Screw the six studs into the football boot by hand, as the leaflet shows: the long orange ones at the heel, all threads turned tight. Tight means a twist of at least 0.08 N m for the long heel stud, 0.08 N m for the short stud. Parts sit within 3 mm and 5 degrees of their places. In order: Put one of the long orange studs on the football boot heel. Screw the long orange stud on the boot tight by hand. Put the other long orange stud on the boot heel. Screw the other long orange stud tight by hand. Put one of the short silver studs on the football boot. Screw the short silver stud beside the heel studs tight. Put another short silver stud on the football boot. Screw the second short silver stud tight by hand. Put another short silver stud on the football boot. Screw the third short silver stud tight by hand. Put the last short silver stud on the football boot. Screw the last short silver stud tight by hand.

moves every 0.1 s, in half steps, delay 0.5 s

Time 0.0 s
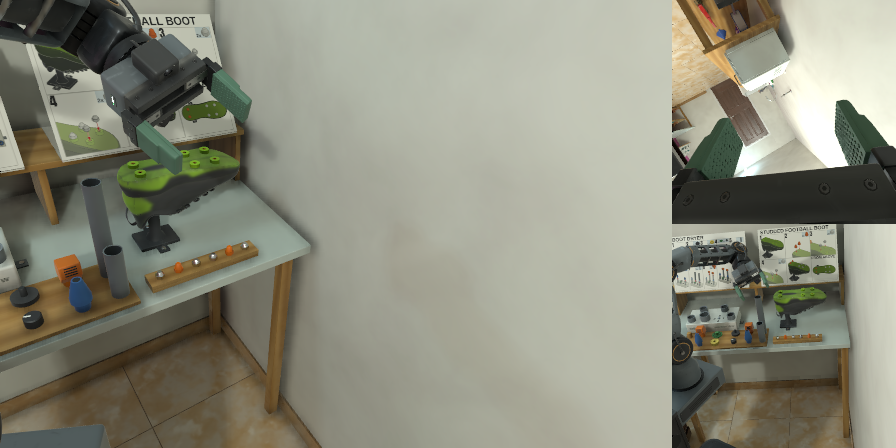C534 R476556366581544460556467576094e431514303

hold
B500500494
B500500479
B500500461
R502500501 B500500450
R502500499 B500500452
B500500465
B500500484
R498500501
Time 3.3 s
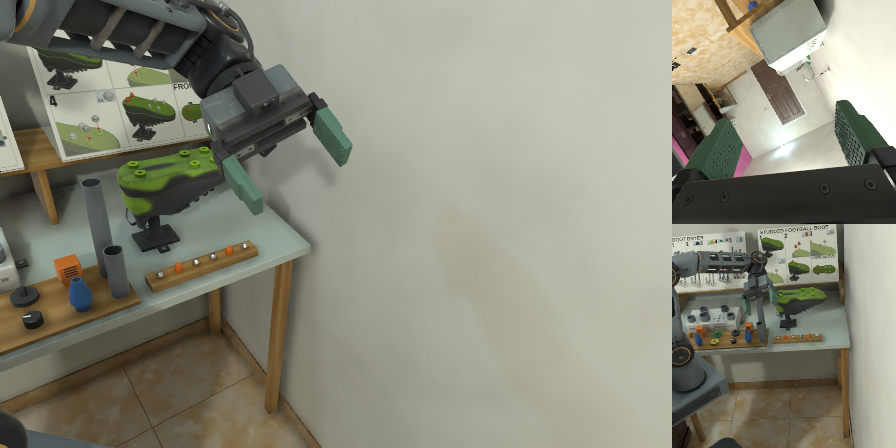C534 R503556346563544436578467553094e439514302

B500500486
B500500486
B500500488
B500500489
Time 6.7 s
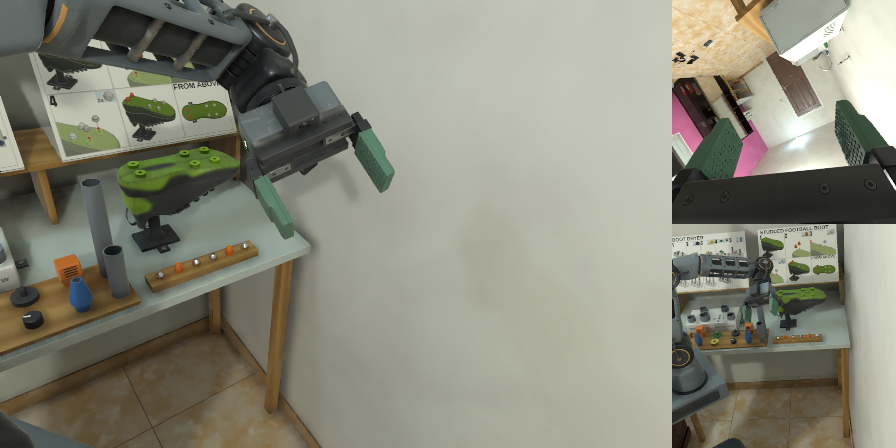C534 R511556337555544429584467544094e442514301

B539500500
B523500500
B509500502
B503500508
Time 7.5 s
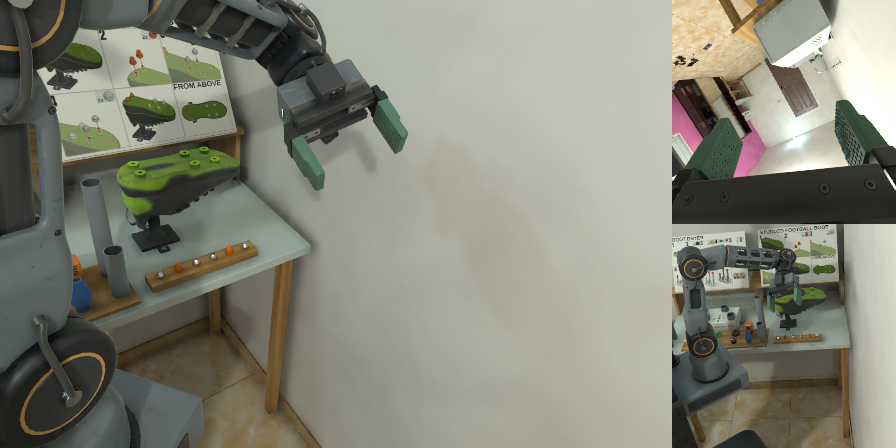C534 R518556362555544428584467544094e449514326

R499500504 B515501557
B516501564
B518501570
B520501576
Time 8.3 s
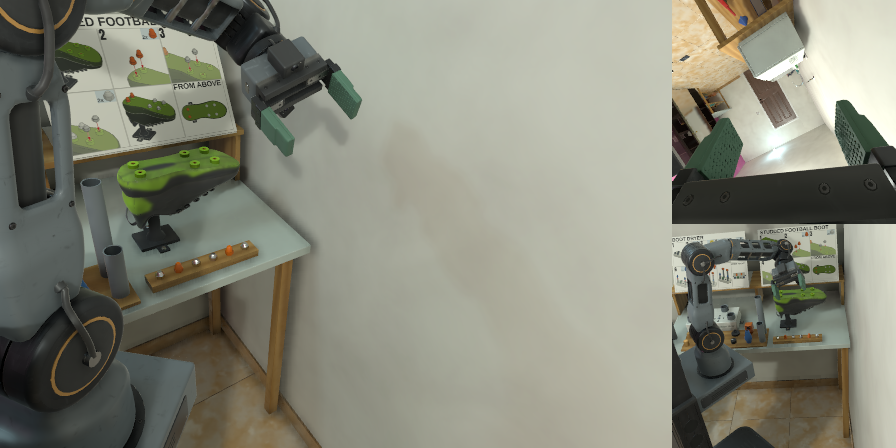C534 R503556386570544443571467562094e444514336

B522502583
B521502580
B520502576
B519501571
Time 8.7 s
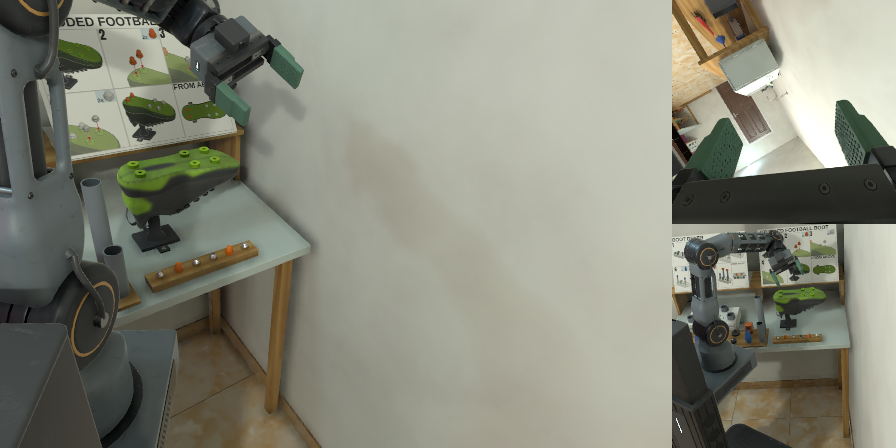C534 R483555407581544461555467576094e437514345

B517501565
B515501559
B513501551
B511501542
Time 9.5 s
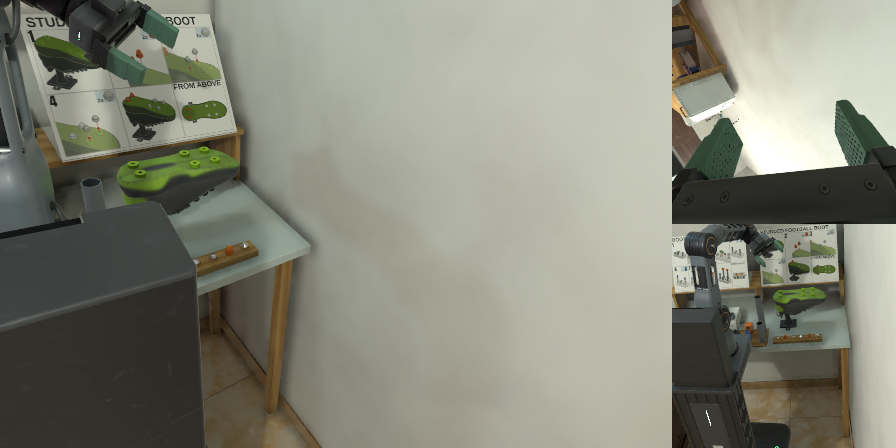C534 R439556431590544496521467592094e423514355

hold
hold
R506512502500504506460
R516528502505510514460
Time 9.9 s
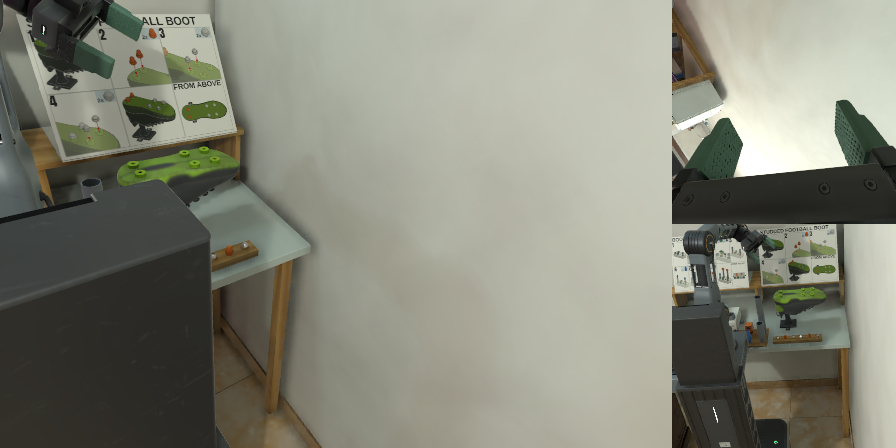C534 R427556434590544505511467594094e418514357

R528550505508520523460
R538568506511528534500
R542576507514536539460
R540578505518540540460
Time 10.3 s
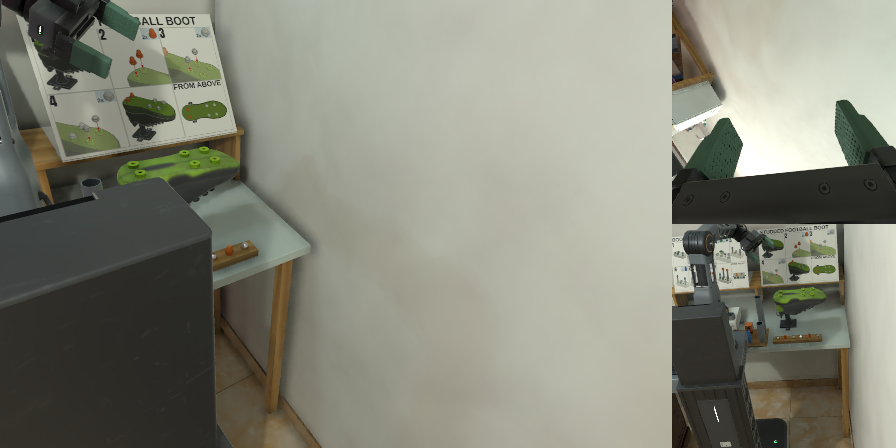C534 R427556434590544505511467594094e418514357

R536576504521542539461
R536572504523546537500
R536568506523548535500
R533564507524550534500
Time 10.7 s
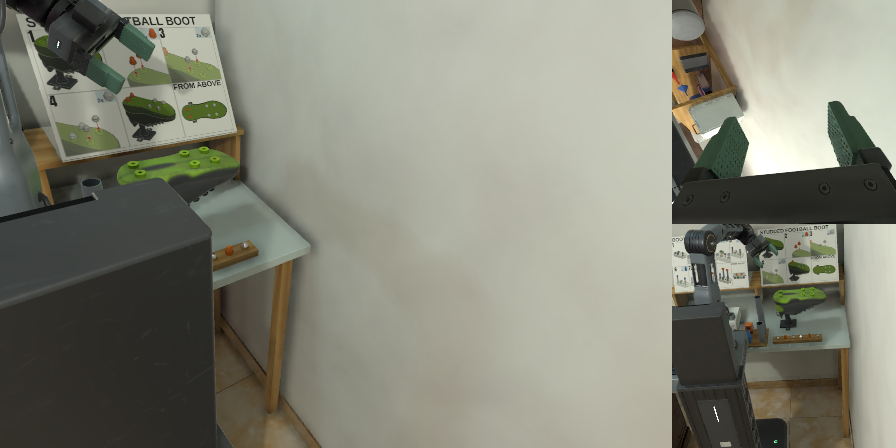C534 R433567435579561495532465588072e419515360

R531560507525550532500
R531558507523552529500
R533554509524554527500
R534552511524556525500
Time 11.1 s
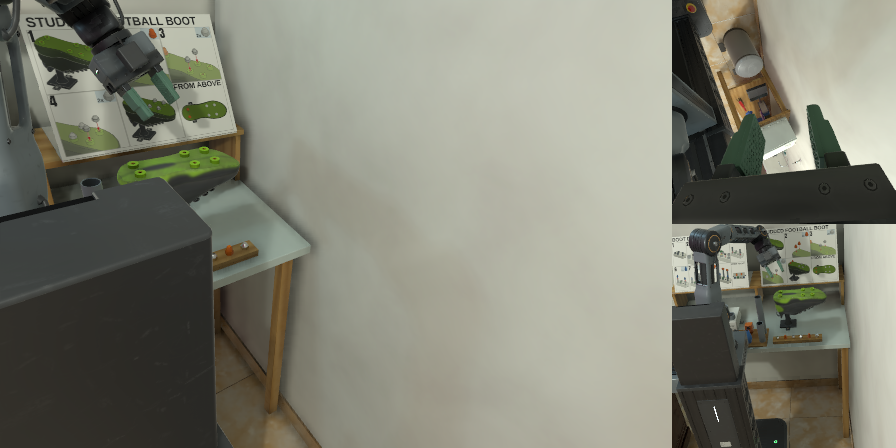C534 R441583436556581483567467566036e421515365

R534548511525556521500
R535546509526556519500
R535542509524554519500
R533534509521550516500
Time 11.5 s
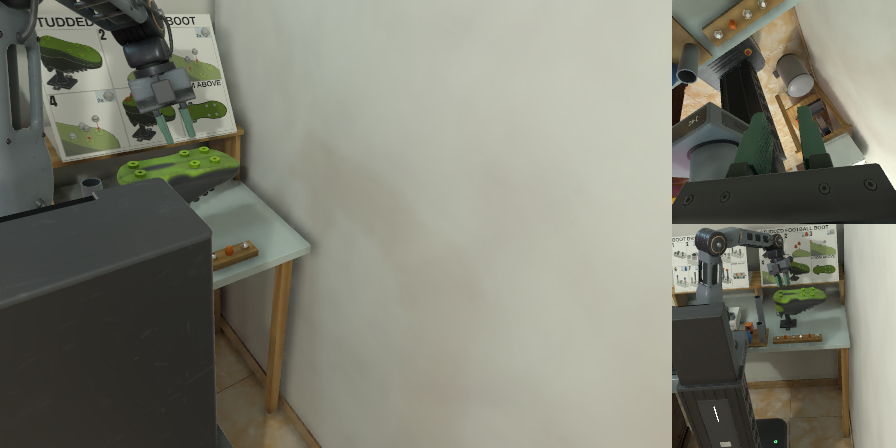C534 R448596437530594482592477530028e425516369

R525524509514538510500
R515514504509524506500
R508506502
R504502501502502501500
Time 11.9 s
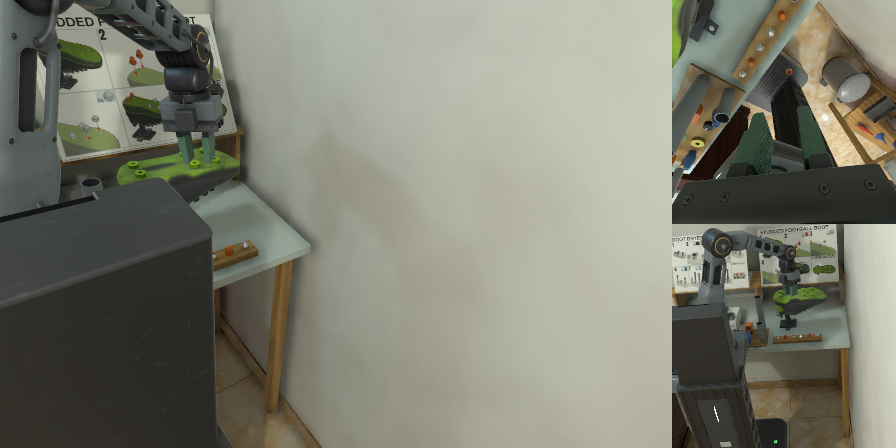C534 R454605439511599490599488493028e429517371

hold
hold
R506500514
R512506530
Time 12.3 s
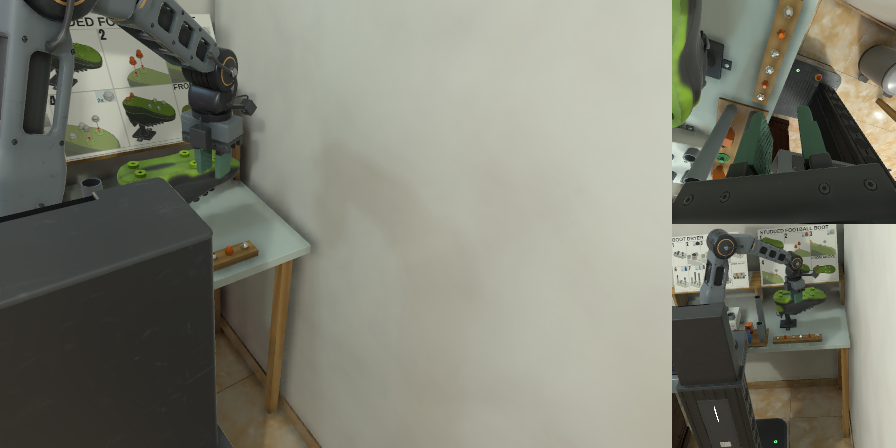C534 R459611441500600500593500463028e432518373

R521530545
R522560548
R518590534500502500500
R508610517
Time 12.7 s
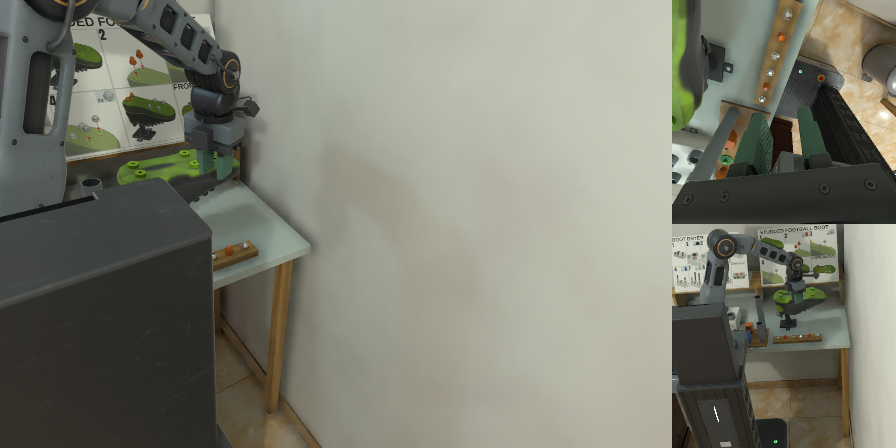C534 R460611441500600500593500463028e433519373

R503618505
R500620500
R500612500
R500602500
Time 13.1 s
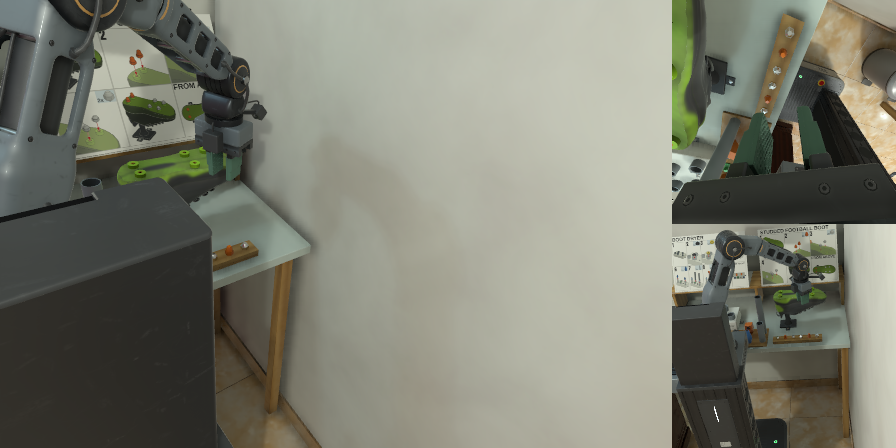C534 R464619450500600500593500463028e437525385

R500574500
R500546500
R500520500
hold
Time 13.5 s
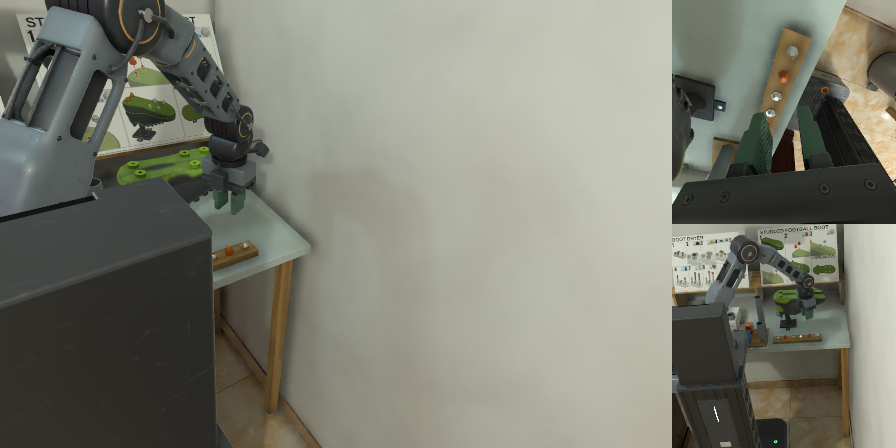C534 R464640451500600499593500462028e441532394

hold
hold
R498510499
R498520499
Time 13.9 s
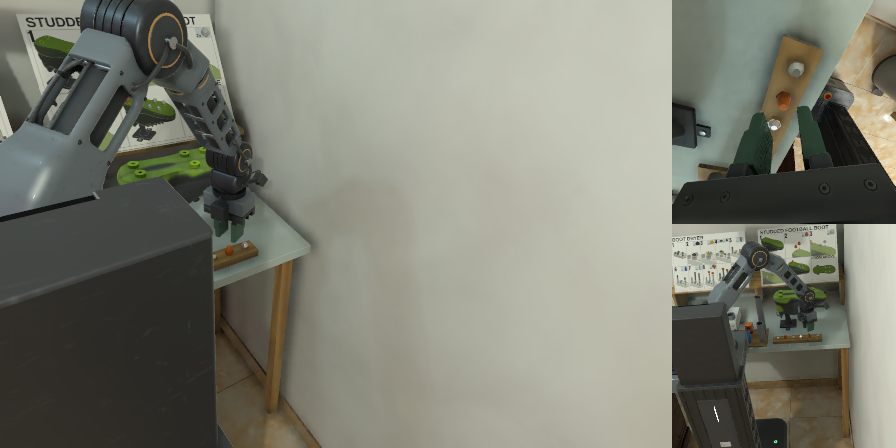C534 R464657451500600500593500462028e445540403

R500530500
R501532502
R500534500
R500530500500500500481
R500522500
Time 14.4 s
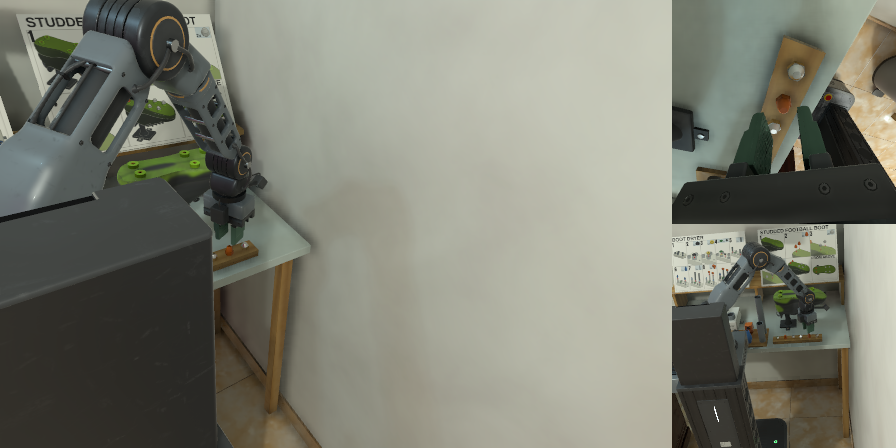C534 R464659451500600500593500462028e445541404

R500514500
hold
R500502500
hold
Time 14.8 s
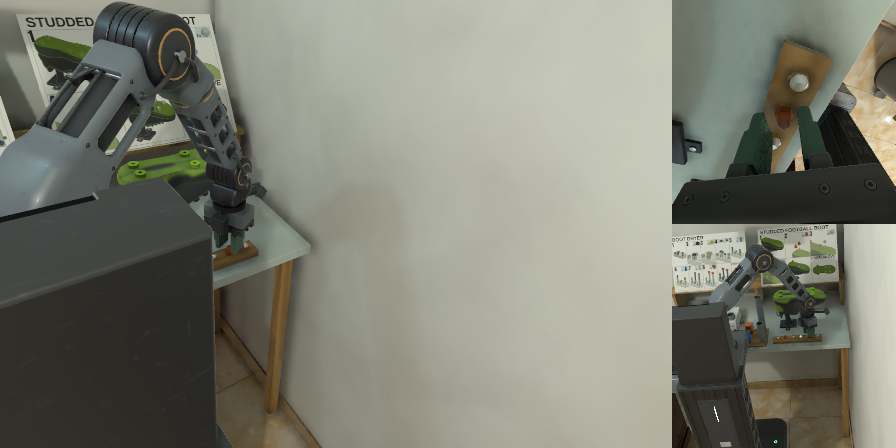C534 R464665451500600500593500462028e446546407

hold
hold
hold
R500494500
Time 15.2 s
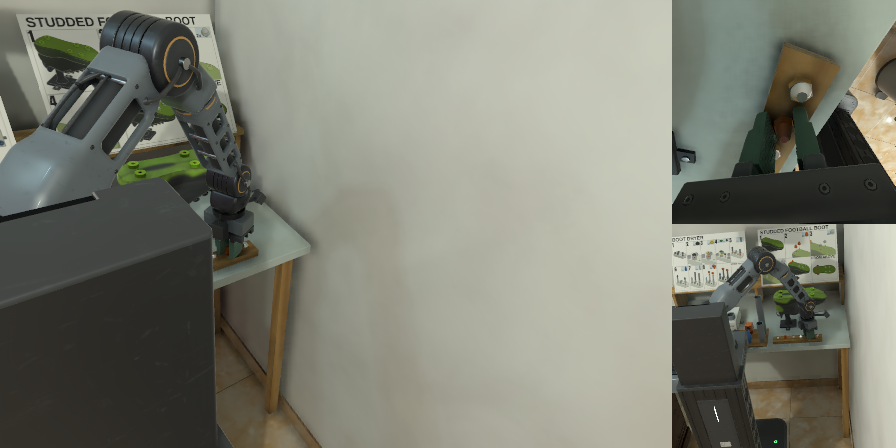C534 R464668451500600500593500462017e447547408

R500486500
R500470500
R498452499
R498424499
R499402498
R501388498
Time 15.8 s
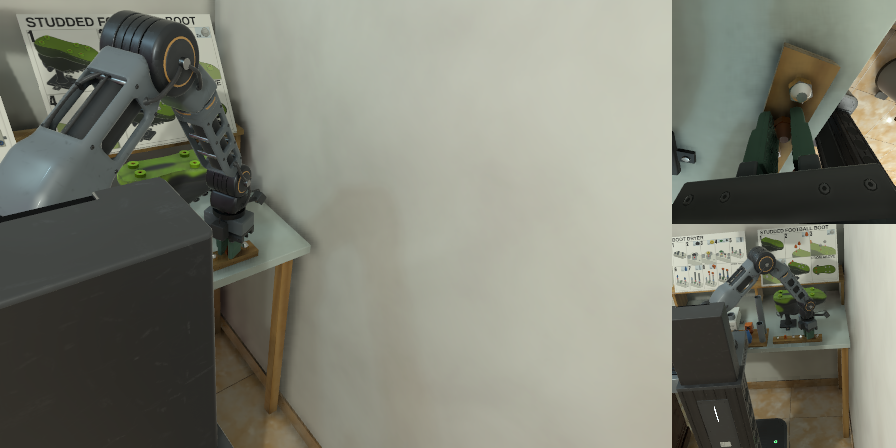C534 R464667451500600500593500462016e446546407

R500384500
R498386499498496499500
R492390500498484499500
R483408502498454499500
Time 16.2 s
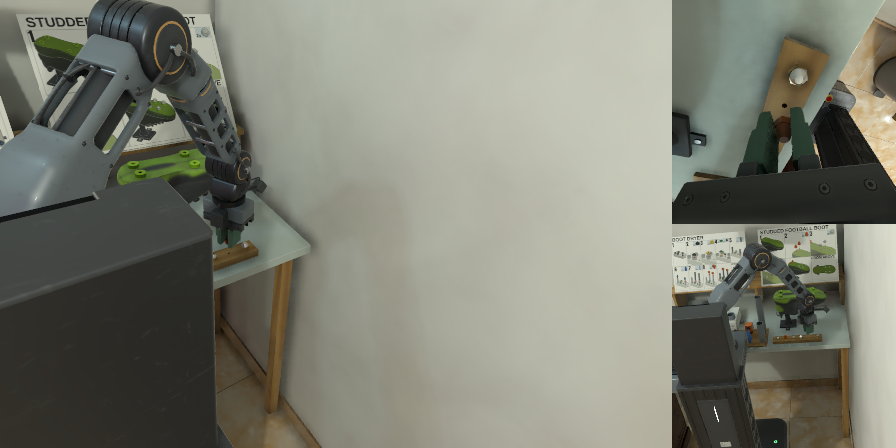C534 R464658451500600500593500462016e445540403

R472430503500422500500
R464452505500406500500
R458466503498402499500
R453476504498402499500
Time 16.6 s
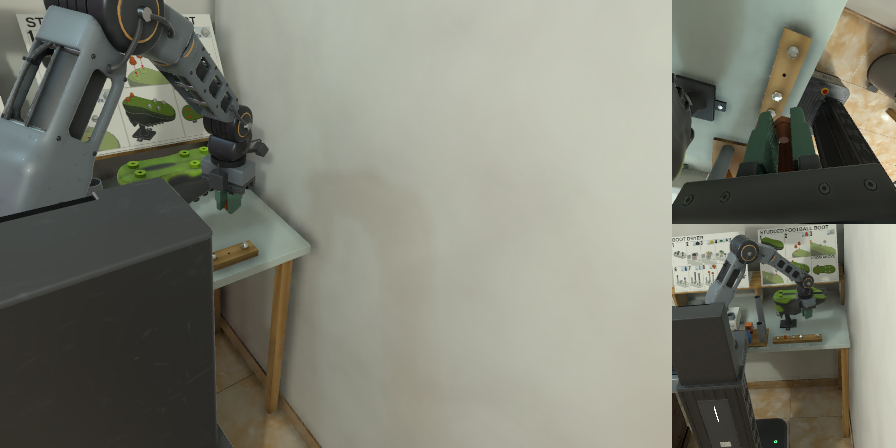C534 R464631451501600500593499464016e438527388

R453484506500400500500
R453492504499400502500
R453496504498402499500
R453498504498402499500
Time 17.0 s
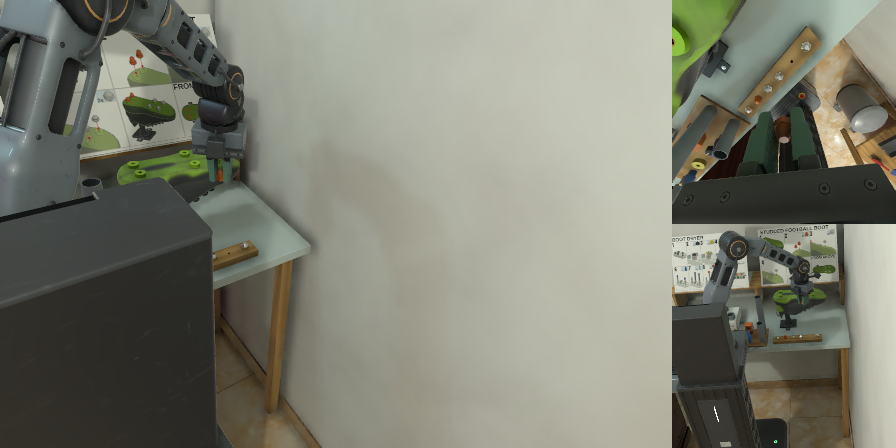C534 R458617452501600500598499519016e434523383

R453500504500402500500
R453502504500400500500
R453500504500400500500
R453500506500400500500
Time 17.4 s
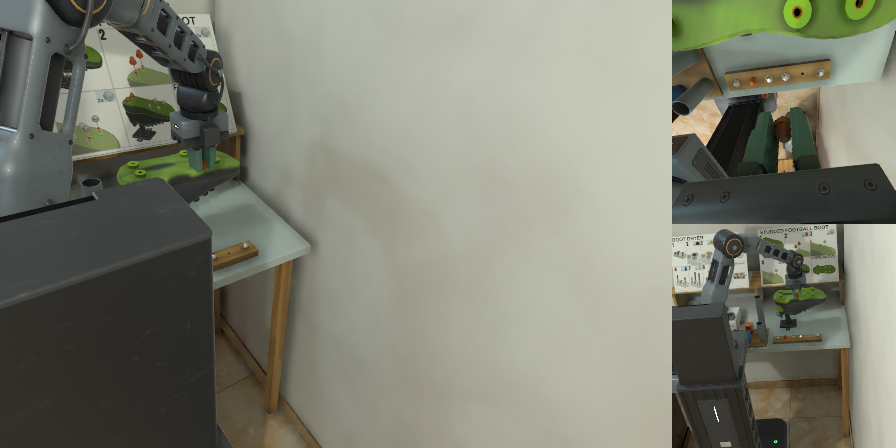C534 R449615452500600500568500573016e431522381

R451500505499402502500
R447500504499402502500
R447500504500404500500
R445504504500408500500
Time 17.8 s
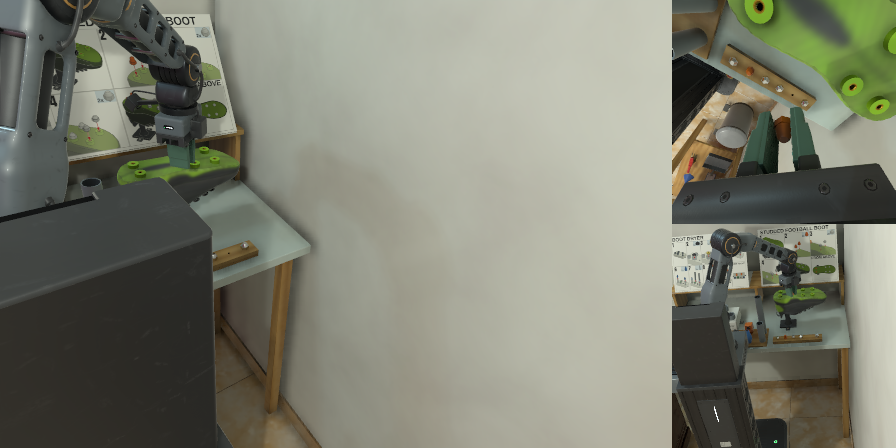C534 R440615453501600500504500600016e428521381

R447508504500418500500
R462510504500440500500
R478512504500462500500
R491508502500482500500
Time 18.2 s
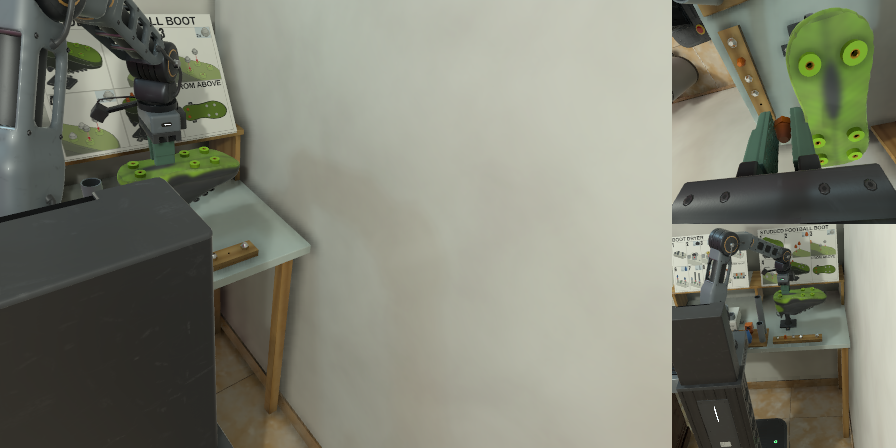C534 R429614454500600499437501578016e425521381

hold
hold
R500500500
hold
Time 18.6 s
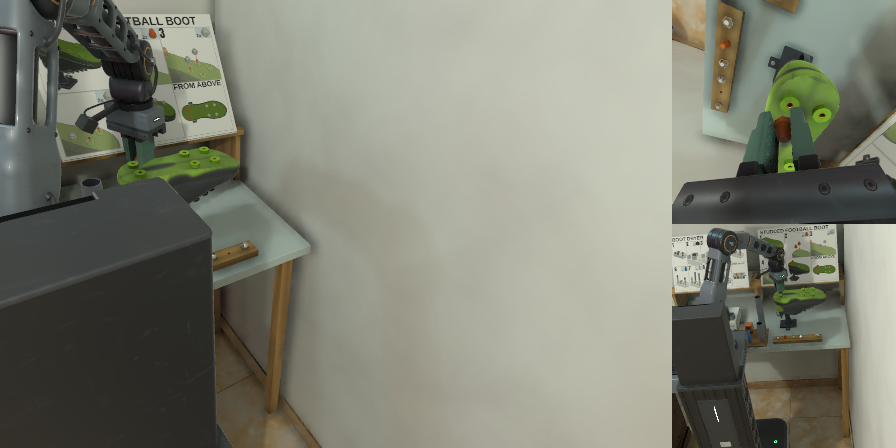C534 R419616455501600499404501528016e421522383

R501506502
R501510502
R501514502
R502516501
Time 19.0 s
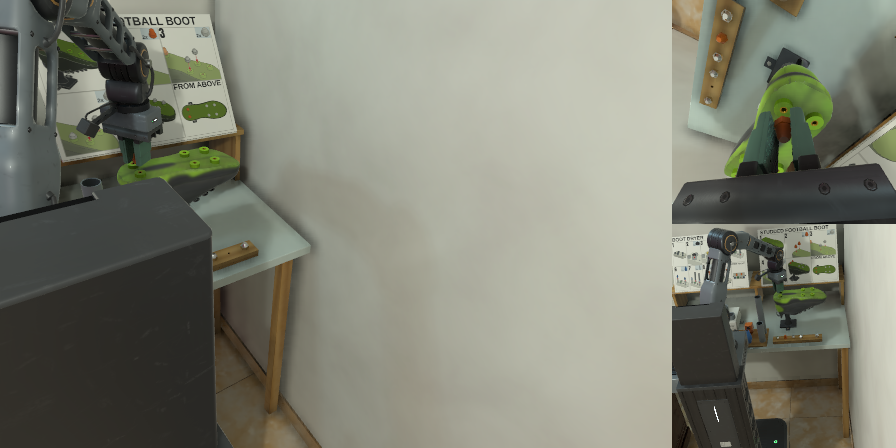C534 R418617455501600499403501523016e421522383

R502518501
R500516500
R500512500
R500508500500502500500
R500504500500516500500
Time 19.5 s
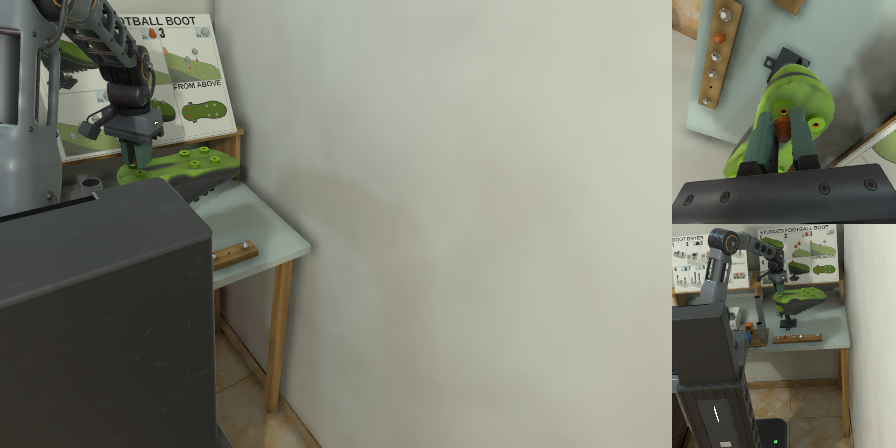C534 R418619455501600499403501524016e421523385

R500504500502534501500
R502504501502550501500
R502504501500556500500
R502504501500538500500
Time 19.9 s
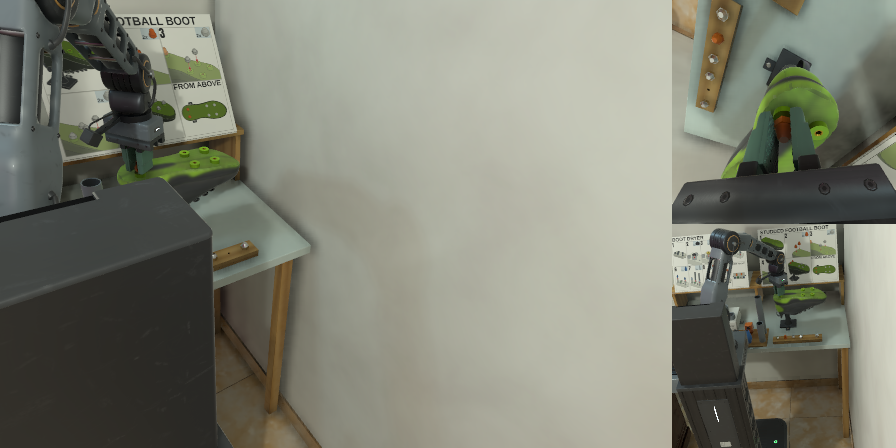C534 R418622455501600499403501524016e421524386

R500504500500516500500
hold
hold
R502504501500544500500
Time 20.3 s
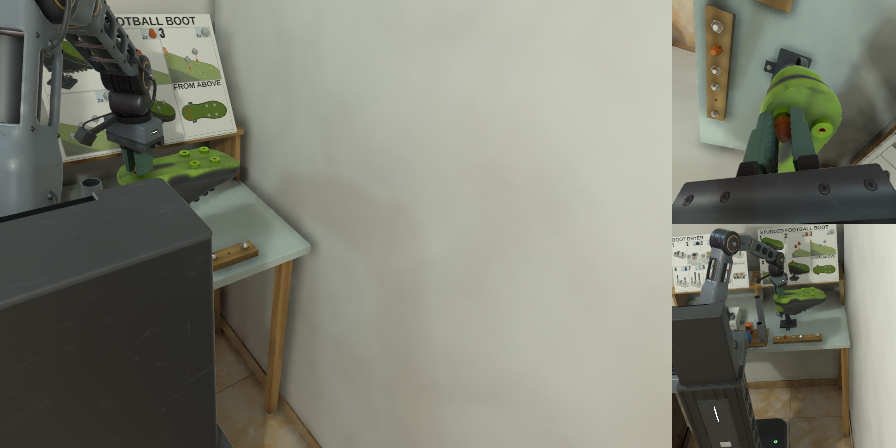C534 R418622455501600500412500548016e421523386

R502504501500588500500
R502504501499608502500
R502504501499610502500
R502504499500610500500
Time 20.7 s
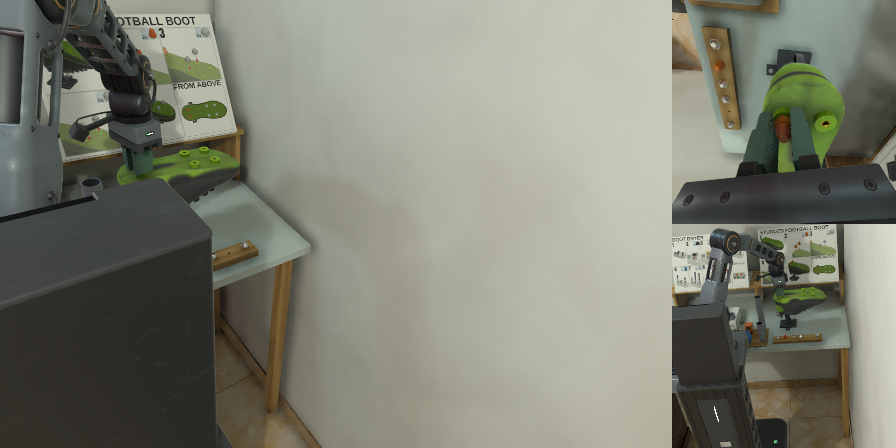C534 R418622455501600500419500558016e421523386

R502504499500610500500
R501504498500612500500
R501504498500612500500
R501504498500612500500
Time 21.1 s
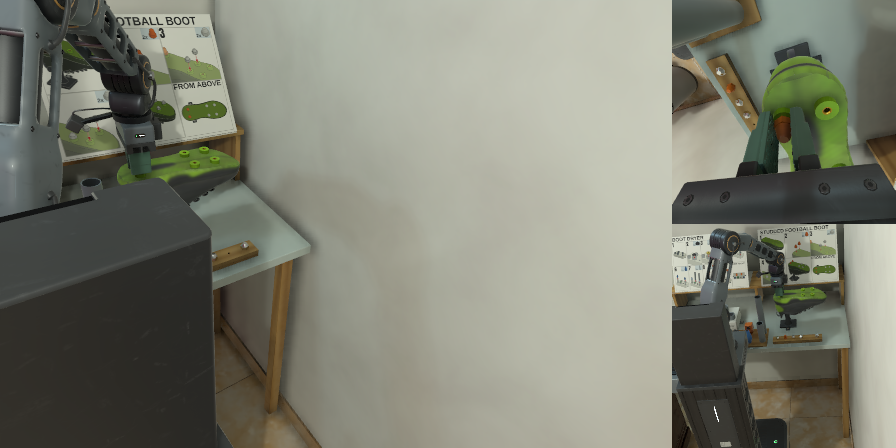C534 R418622455500600500465500594016e421523386

R501504498500610500500
R501504498499610502500
R501504498499610502500
R501504498499612502500
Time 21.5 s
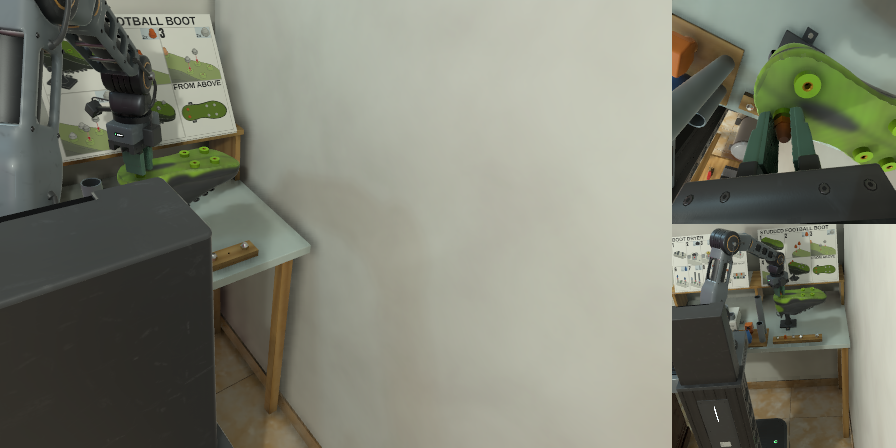C534 R418622455500600500533500595016e421523386

R499504498500612500500
R499504498500612500500
R499504498499612502500
R499504498499610502500
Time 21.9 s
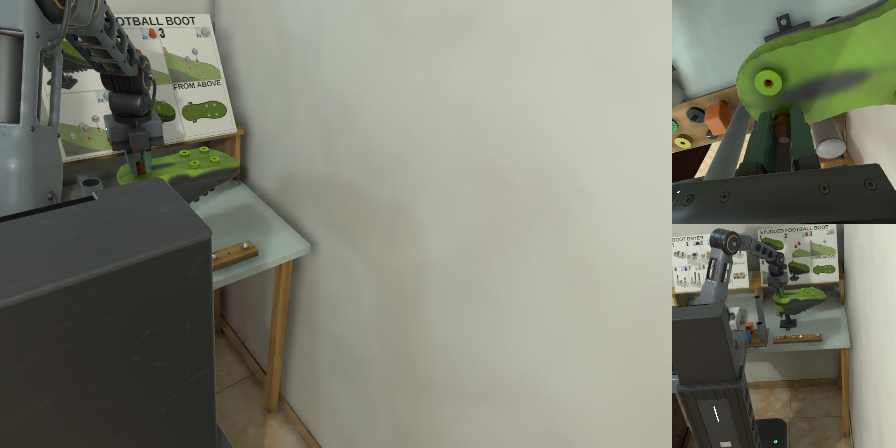C534 R418622455500600500594500535016e421523386

R498504499499610502500
R498504499500612500500
R498504499500612500500
R498504499499610502500
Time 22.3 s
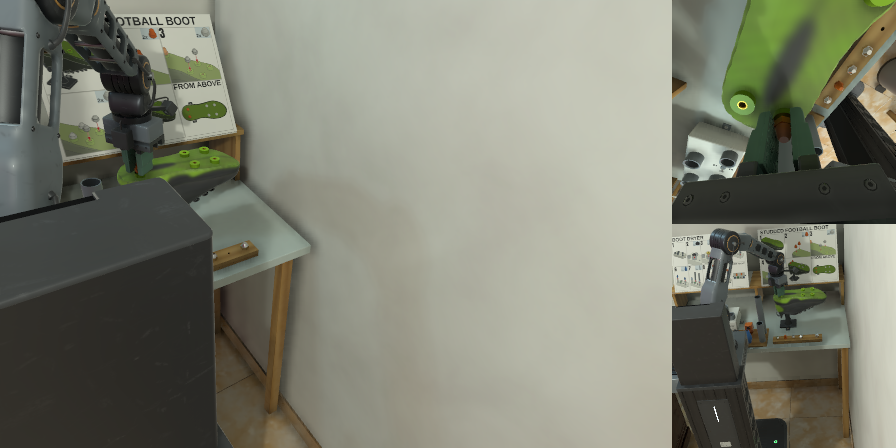C534 R418622455501600500590499457016e421523386

R498504499499610502500
R500504500499612502500
R500504500500612500500
R500504500502612501500
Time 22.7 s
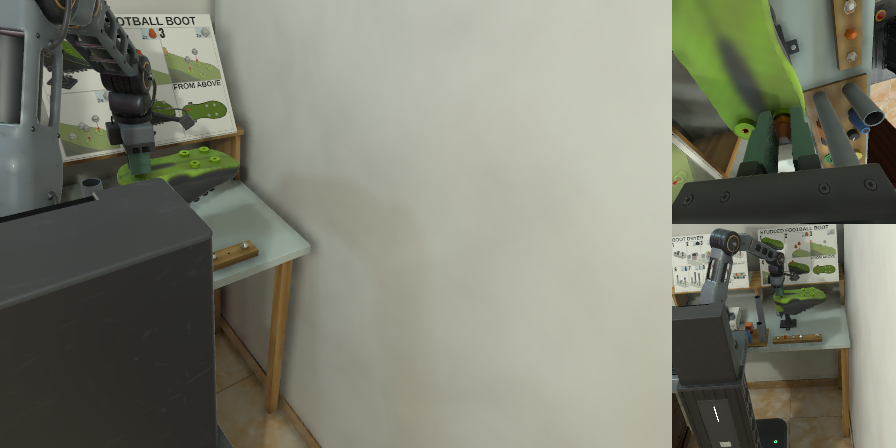C534 R418622455501600500542500409016e421523386

R499504502502608501510
R499504502500592500508
R499504502500572500500
R499504502500540500500
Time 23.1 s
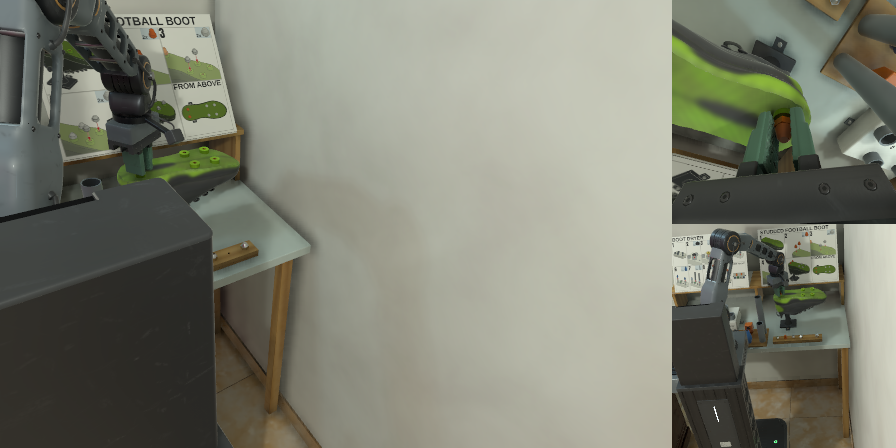C534 R418622455500600499456500410016e421524386

hold
hold
R501498498500492500500
R501498498500454500500
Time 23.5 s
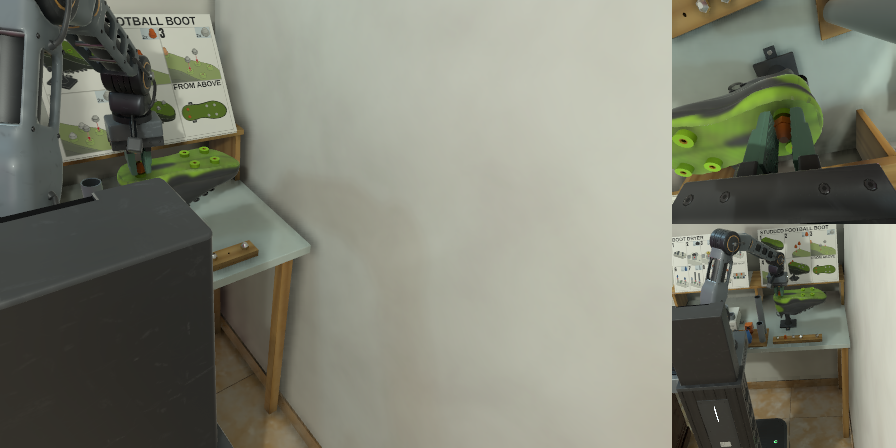C534 R418622455501600500411500454016e421524386

R500500500500412500500
R498500499500388500500
R498500499500384500500
R501498498500384500500
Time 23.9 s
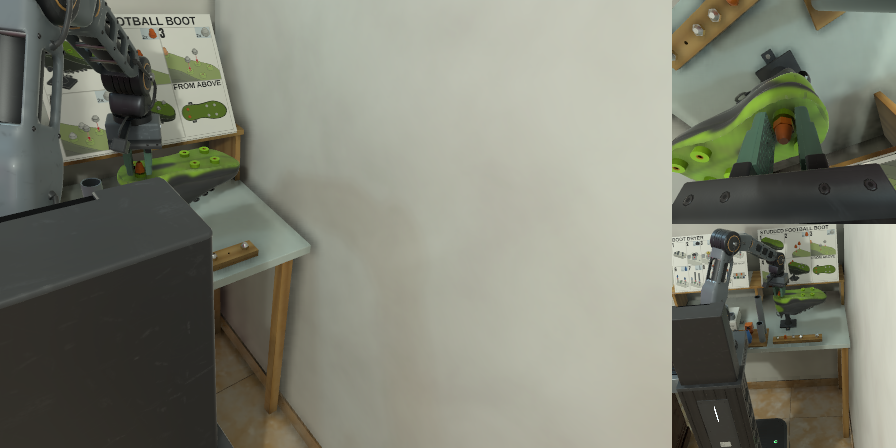C534 R418623456501600499405501470024e421524387

R502498499500384500500
R502500501500384500500
R500500500498384499500
R500500500499384498500
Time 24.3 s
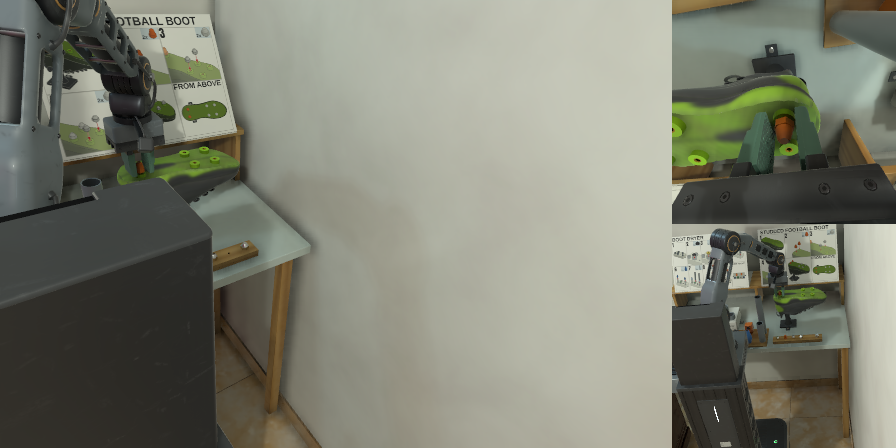C534 R418623456501600500440500420024e421524386

R500500500501384498500
R500500500500384500500
R500498500500384500500
R500498500500386500500
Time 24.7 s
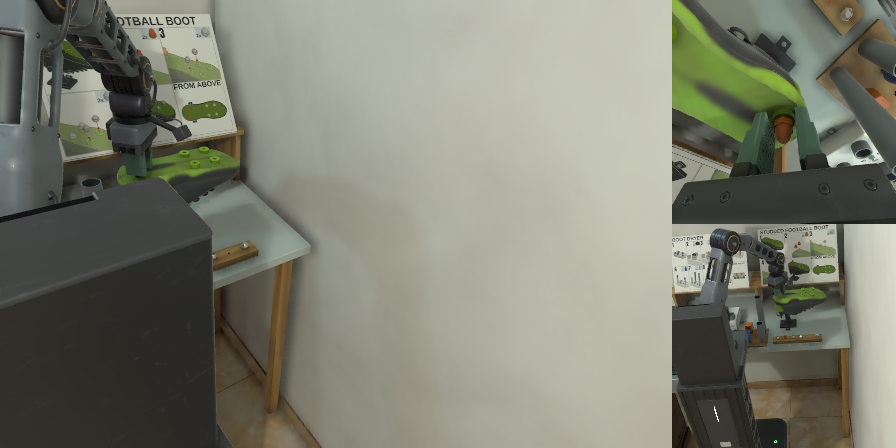C534 R418623455500600500509500400024e421523386

R500500500500386500500
R500500500498384499500
R500500500499384498500
R500500500501384498500
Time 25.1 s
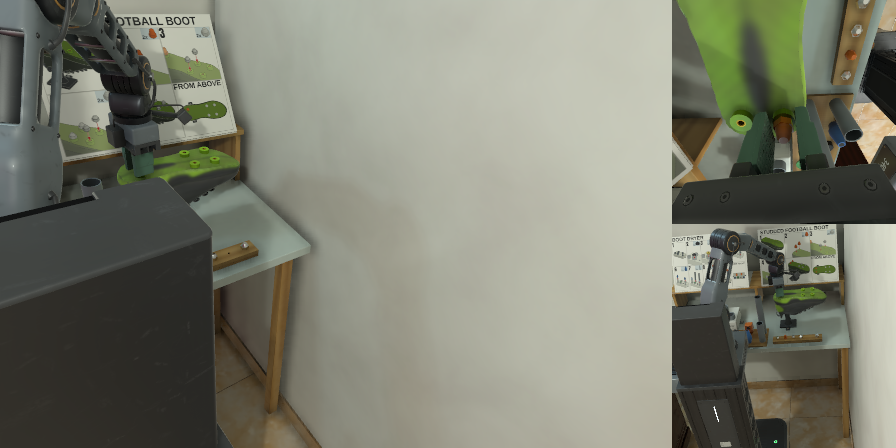C534 R418623455500600500586499448024e421523386

R500500500500384500500
R500500500500384500500
R500500500500386500500
R500500500500386500500
